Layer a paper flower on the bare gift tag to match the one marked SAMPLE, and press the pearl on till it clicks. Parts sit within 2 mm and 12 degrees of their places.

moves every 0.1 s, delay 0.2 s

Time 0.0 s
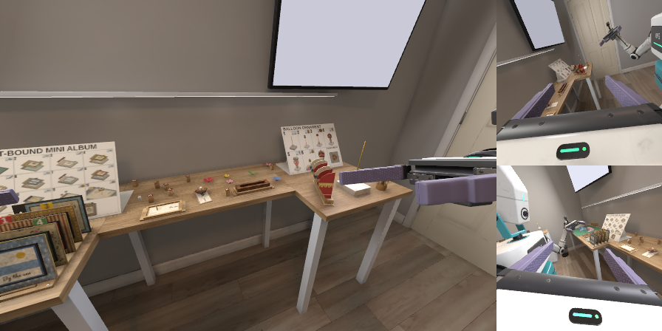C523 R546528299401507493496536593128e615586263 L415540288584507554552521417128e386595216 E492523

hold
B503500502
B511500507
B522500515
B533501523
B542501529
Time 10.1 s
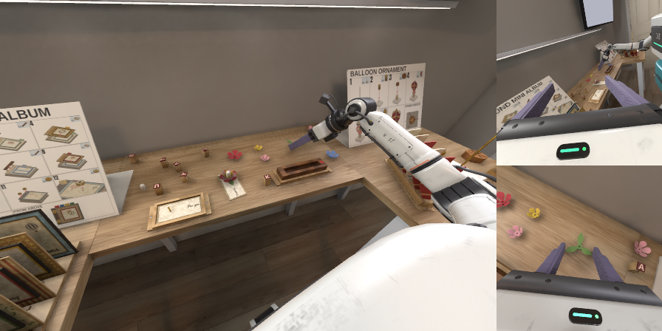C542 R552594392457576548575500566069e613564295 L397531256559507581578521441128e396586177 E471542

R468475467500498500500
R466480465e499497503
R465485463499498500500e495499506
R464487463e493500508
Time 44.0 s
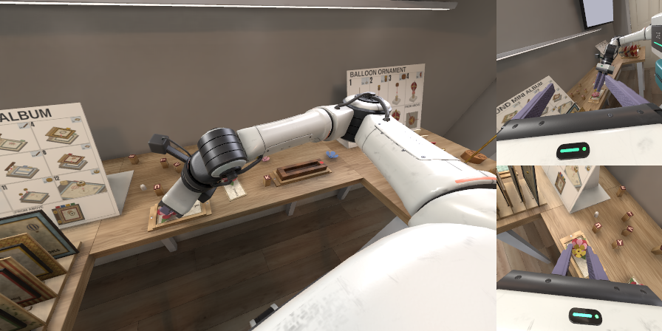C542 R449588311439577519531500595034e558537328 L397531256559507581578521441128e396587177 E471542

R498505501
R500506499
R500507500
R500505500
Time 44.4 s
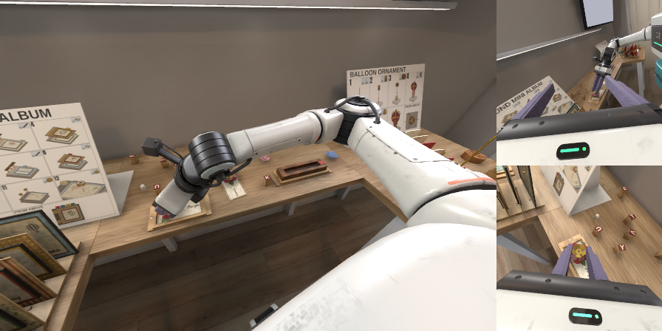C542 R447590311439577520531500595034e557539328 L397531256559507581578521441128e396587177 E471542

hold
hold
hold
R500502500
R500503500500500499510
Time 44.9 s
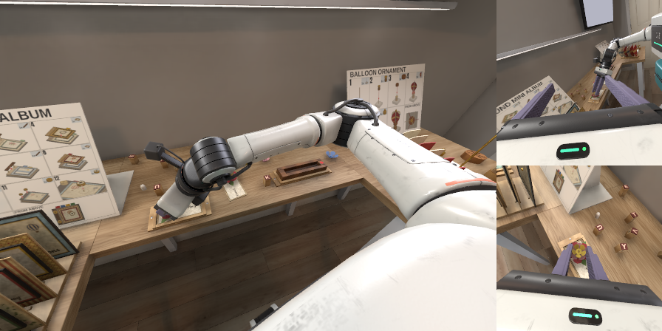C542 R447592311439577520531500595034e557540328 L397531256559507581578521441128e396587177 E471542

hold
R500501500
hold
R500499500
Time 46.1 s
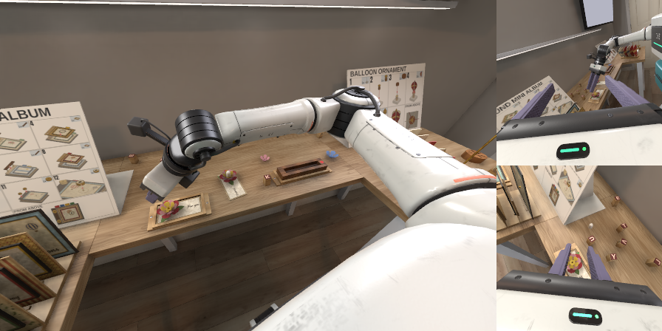C542 R439582320439577521532500595039e552534328 L397531256559507581578521441128e396586177 E471542

R480510522500500501497
R487510514500500501497e493504499
R494506506501500501496
hold
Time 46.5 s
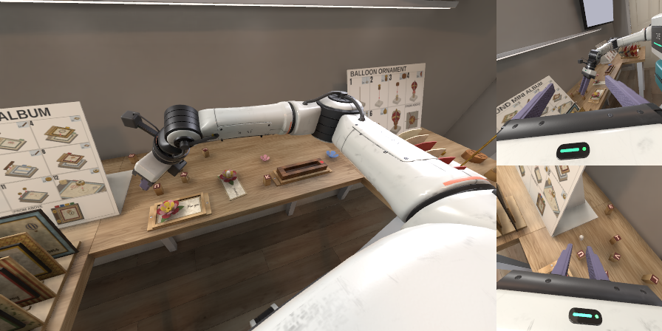C542 R431585328438576521532500595033e547536327 L397531256559507581578521441128e396586177 E471542

R500501501
hold
R499500501
R491501503
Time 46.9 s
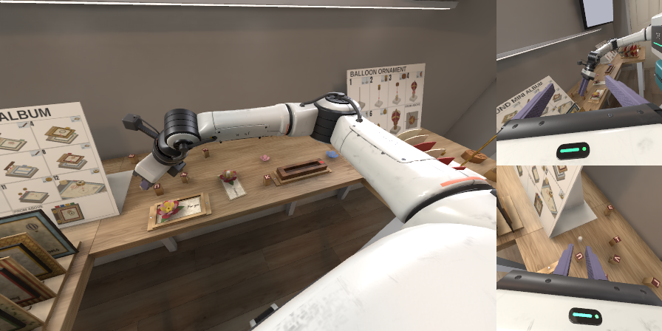C542 R430587330438575522532500595031e546537327 L397531256559507581578521441128e396586177 E471542

R481502507
R473506509
R470508510
R477511508
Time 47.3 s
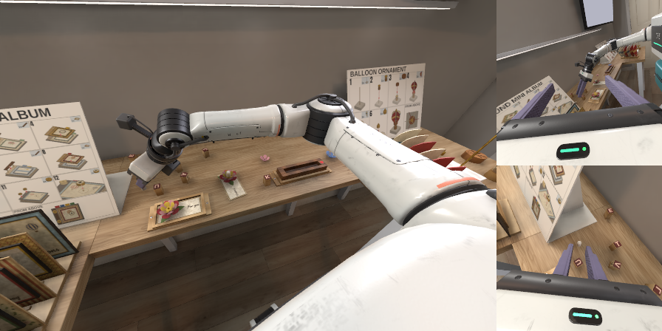C542 R422588332438575521532500595031e539538326 L397531256559507581578521441128e396586177 E471542

R486512506500500500493
R494514503
R498514500500501501486
R500510500
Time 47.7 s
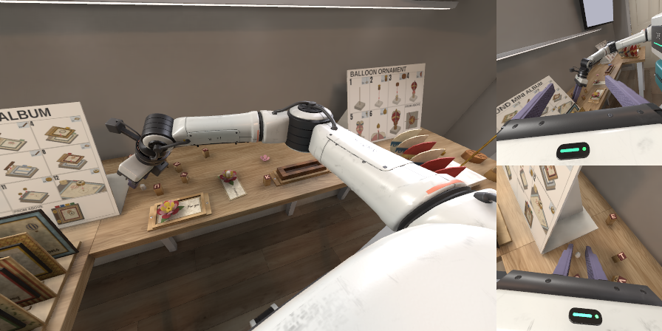C542 R415593335438576521532500595031e532541323 L397531256559507581578521441128e396586177 E471542

hold
R501501501
hold
R500500500500500500483
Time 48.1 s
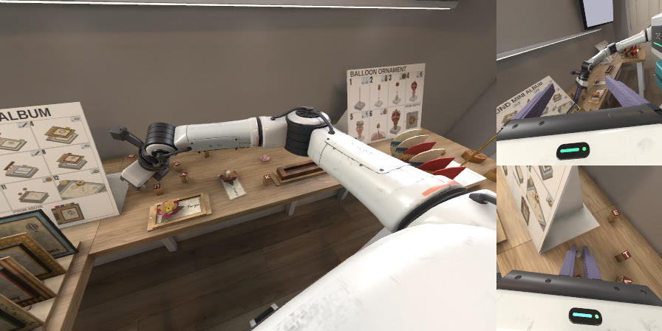C542 R415596335438575522533500594017e532542323 L397531256559507581578521441128e396586177 E471542

hold
hold
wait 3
R504485497
R510470494500499500500
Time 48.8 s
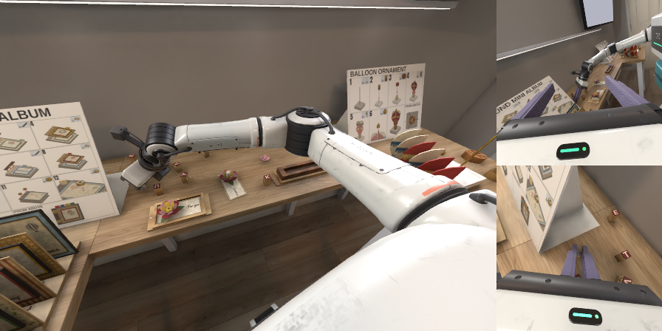C542 R415596335438575522533500594013e532542323 L397531256559507581578521441128e396586177 E471542

R522465487
R533470480e528480508
R540478475
R545488472500499499500
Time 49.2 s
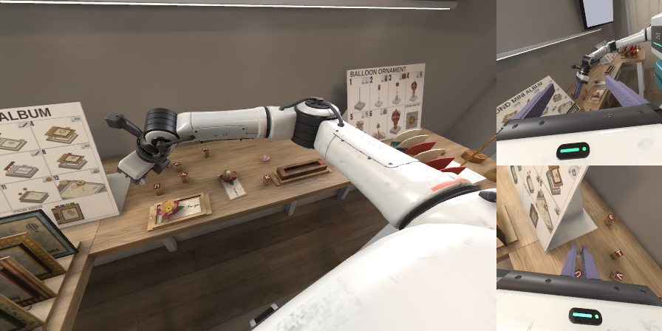C542 R422584331437575522533500595013e541535326 L397531256559507581578521441128e396586177 E471542

R547497471
R547502471499499499500
R546507471e536502500
R544511473e534503499
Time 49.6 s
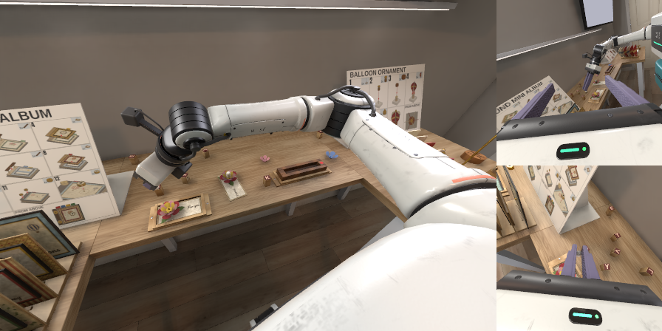C542 R441580319437575521532500595013e557534328 L397532256559507581578521441128e396587177 E471542

R536513477e527504498
R526512483500499499500
R514508491
hold
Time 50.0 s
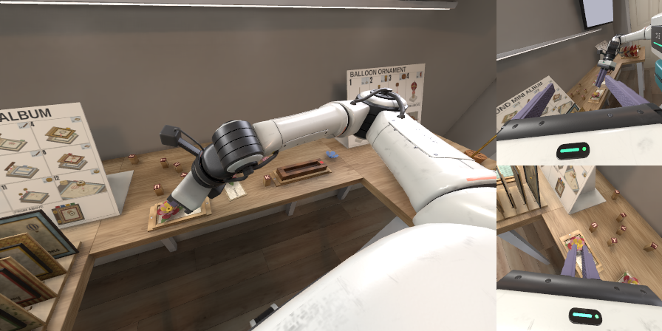C542 R458583308437575521531500595013e569535327 L397531256559507581578521441128e396586177 E471542

hold
hold
R490500503
R480500507
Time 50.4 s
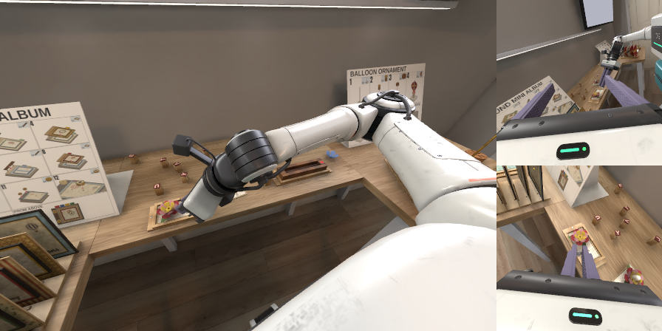C542 R461585307437575520531500595013e570535327 L397531256559507581578521441128e396586177 E471542

R471501509
R469502510
R475505508
R483507506
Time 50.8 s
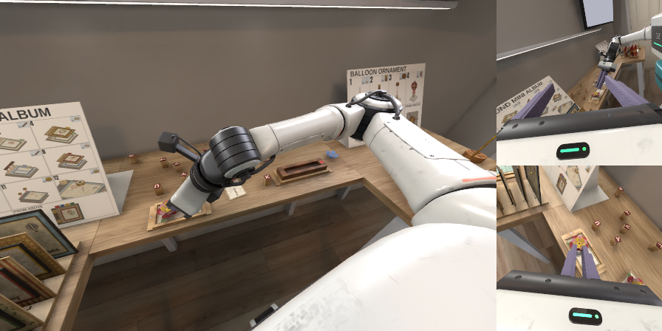C542 R451585310438576520530500595013e560536328 L397531256559507581578521441128e396586177 E471542

R492506503
R498505500
R500506500
R500506500
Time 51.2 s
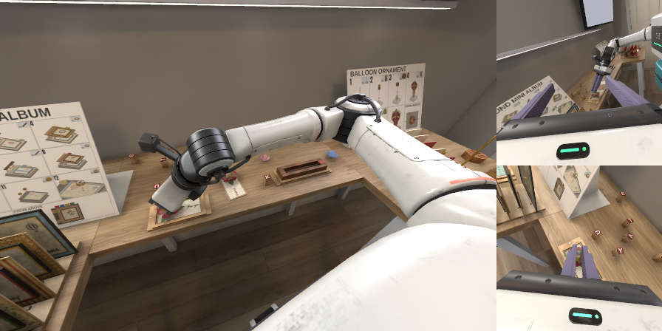C542 R445587312437575520531500595013e556538328 L397531256559507581578521441128e396586177 E471542

hold
R500501500
hold
hold
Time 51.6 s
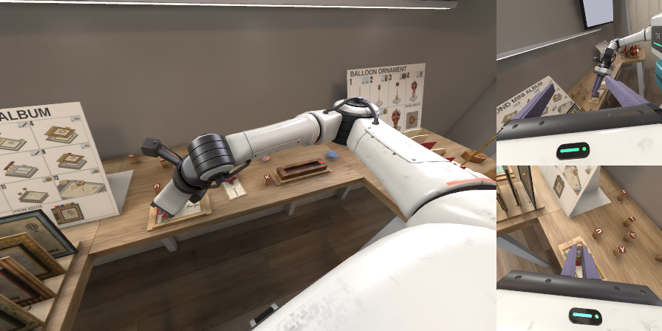C542 R445589312437575520531500595013e556539328 L397531256559507581578521441128e396586177 E471542

hold
R500501500
R500503500e500499500
R500504500e500500500
R500506500e500502500
R500507500e500503500
R500509500e499502500
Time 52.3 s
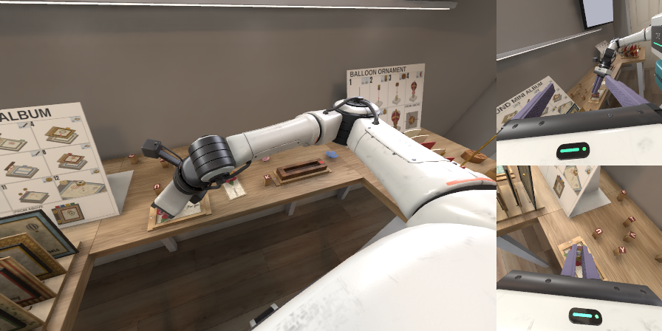C542 R445590312437575521531499595013e556539328 L397531256559507581578521441128e396587177 E471542

R500510500
R500512500
R500512500
R500514500
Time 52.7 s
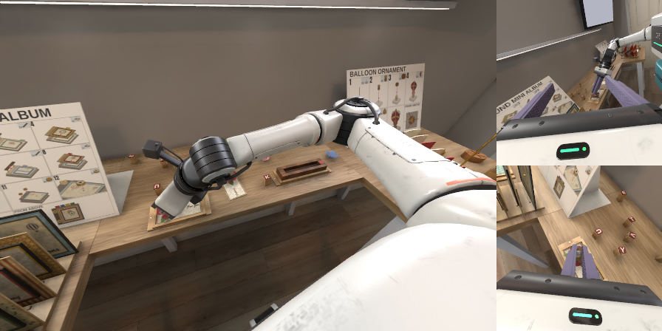C542 R445590312436574521530499595013e556539328 L397531256559507581578521441128e396587178 E471542

R500501500499500499500
hold
hold
hold
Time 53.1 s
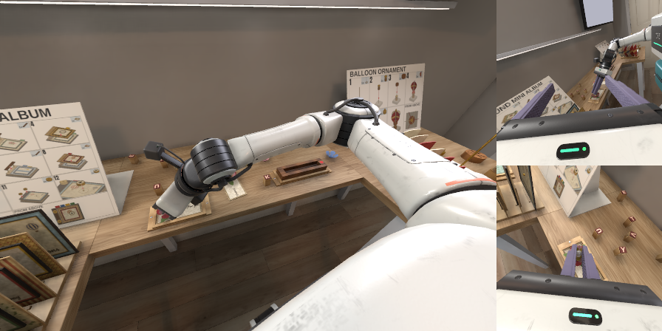C542 R445590312437574521530500595013e557539328 L397531256559507581578521441128e396586177 E471542

hold
hold
R500499499499500499510
R500497500499500499506
R500489500
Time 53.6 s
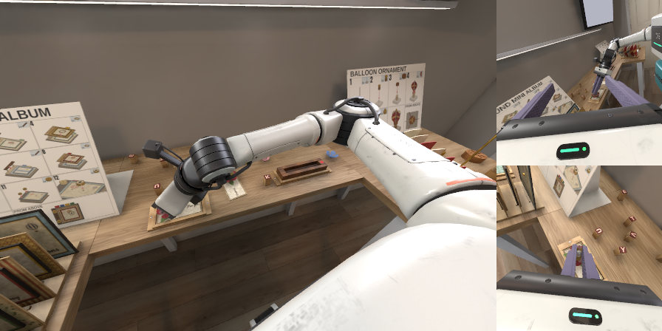C542 R445590312437575520530500595013e557539328 L397531256559507581578521441128e396586177 E471542

R502481499500500500540
R507477498500500500540
R513476496500500500540
R520472494500500500540
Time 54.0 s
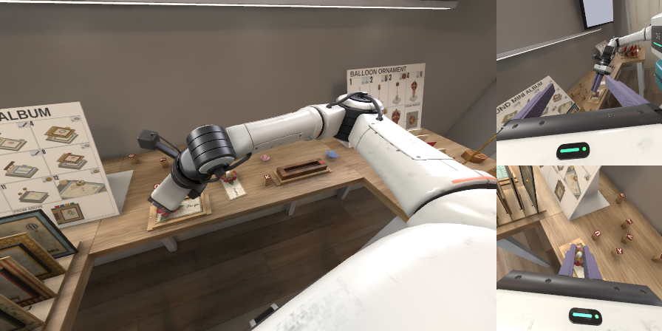C542 R446583311437575520530500595019e558535328 L397531256559507581578521441128e396586177 E471542

R525469492500500500540
R527468491500500500520e524480497
R527470491e522479495
R523477493
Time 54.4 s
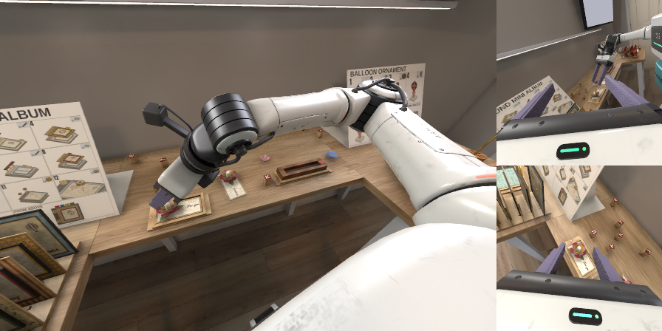C542 R456570308437575520530500595070e566528327 L397531256559507581578521441128e396586177 E471542

R517486495
R509494497
R503498499
hold
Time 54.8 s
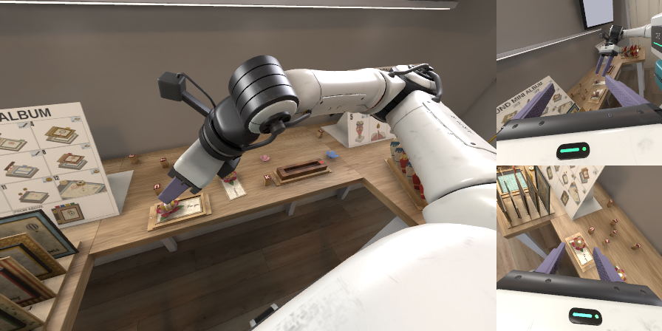C542 R464563306437575520530500595070e573524326 L397531256559507581578521441128e396587177 E471542

hold
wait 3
R500500501
hold
hold
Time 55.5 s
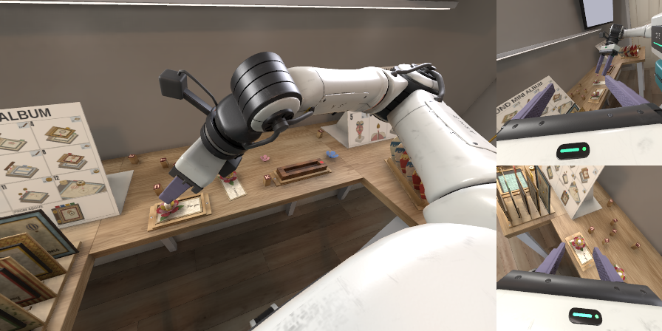C542 R464563306437575520530500595070e573524325 L397531256559507581578521441128e396587177 E471542

hold
R490508505500495500500
R480517511500490499500
R474526515500486499500
R472530515500483500500
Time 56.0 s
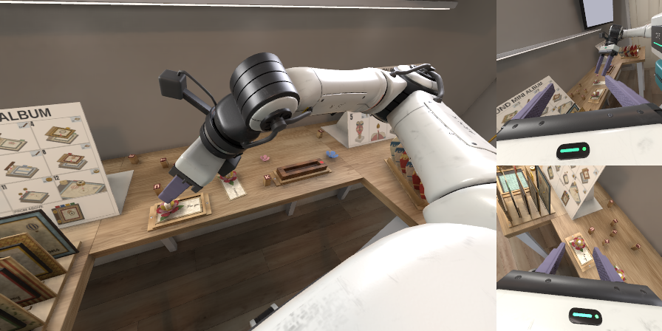C542 R461565307436575517526500597070e571527326 L397531256559507581578521441128e396587177 E471542

R472533516500482500500
R474534515500483500500
R480529511500486500500
R486522507500490500500
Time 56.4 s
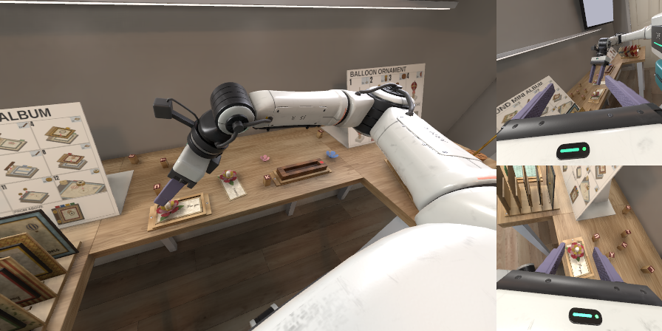C542 R451577313435576502504500600070e567534327 L397531256559507581578521441128e396587177 E471542

R492513506501495500500
R497507506
R499503505500500500500
R499502504
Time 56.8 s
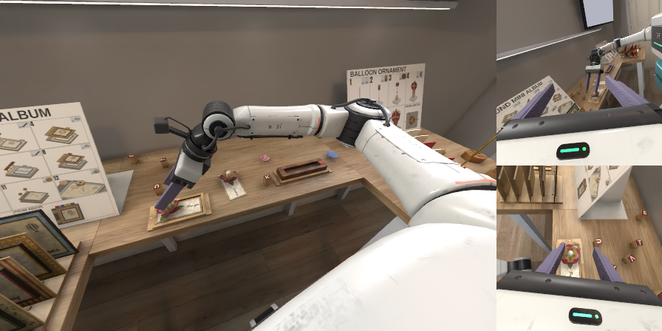C542 R444587317436577493488500599070e562540327 L397531256559507581578521441128e396586177 E471542

R499501502
R499501502
R500500501
hold
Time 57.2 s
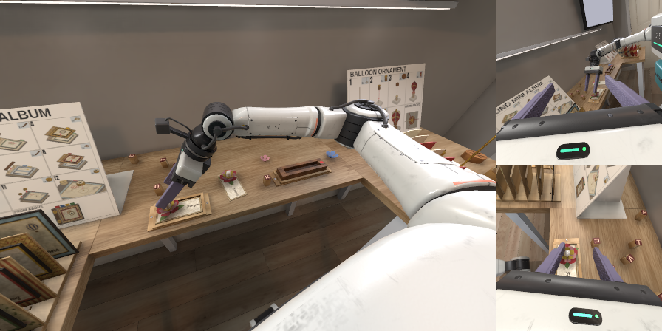C542 R444588319436577492488500599070e561541328 L397531256559507581578521441128e396587177 E471542

R501499497
R501498495
R502495495
R502493495
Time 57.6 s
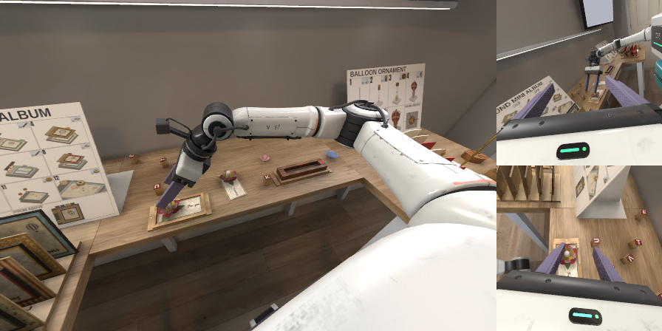C542 R444588318436577492488500599070e562540327 L397531256559507581578521441128e396587177 E471542

R501494497
R500498499
hold
hold
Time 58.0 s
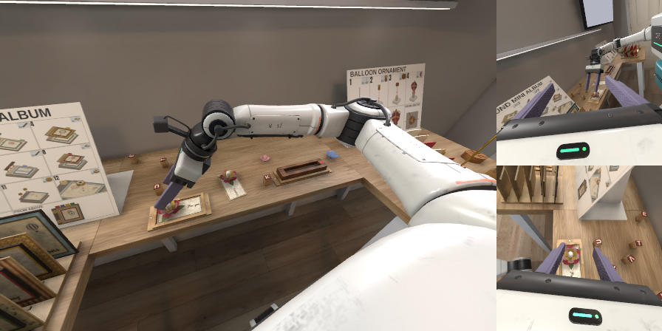C542 R445585317436577493488500599070e562539328 L397531256559507581578521441128e396587177 E471542

R505490500
R512480501e513486500
R519471503e518484499
R523467503e521485497 L500500500
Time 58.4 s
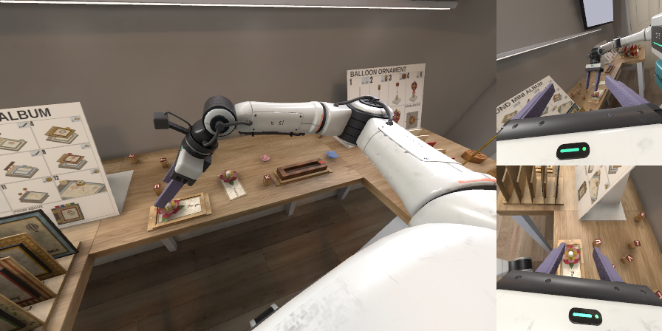C542 R447581317436577493488500599070e564536327 L397531256559507581578521441128e396586177 E471542

R525466503
R525470503
R521477502
R516485502
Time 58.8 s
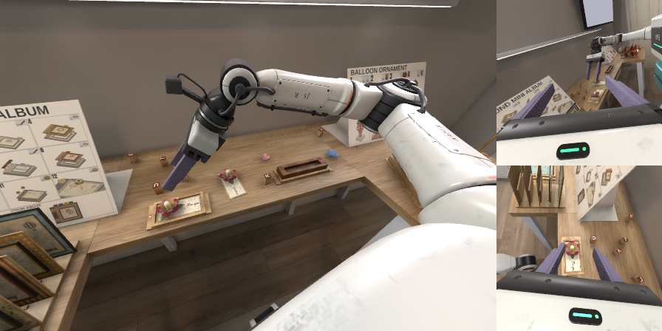C542 R457566318436577493489500599070e574530326 L397530256559507581578521441128e395586177 E471542

R508493501
R502498500
R500500500
hold
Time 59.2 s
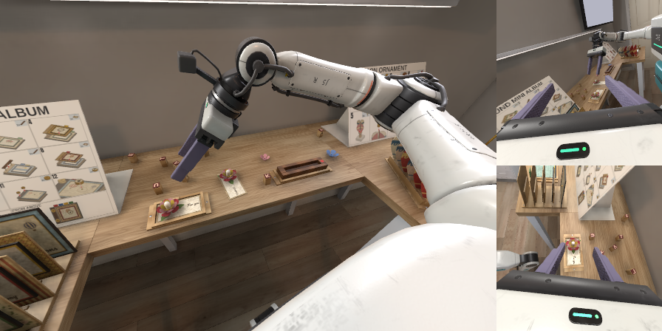C542 R462562319436577492488500599070e578528325 L397530256559507581578521441128e395586177 E471542

hold
hold
hold
hold
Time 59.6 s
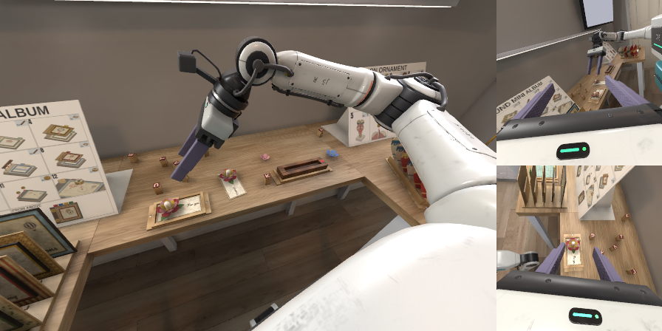C542 R462562319436577492488500599070e577528325 L397530256559507581578521441128e395586177 E471542

hold
hold
hold
hold
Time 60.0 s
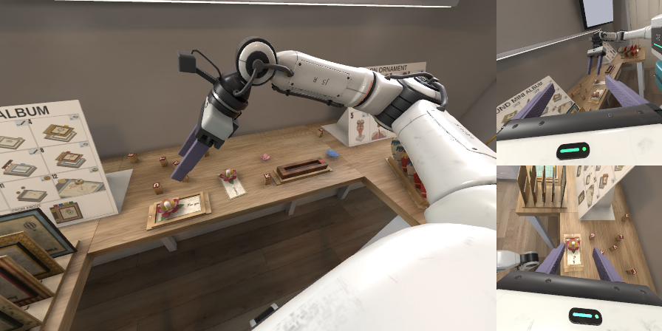C542 R462562319436577492488500599070e577528325 L397530256559507581578521441128e395586177 E471542

done
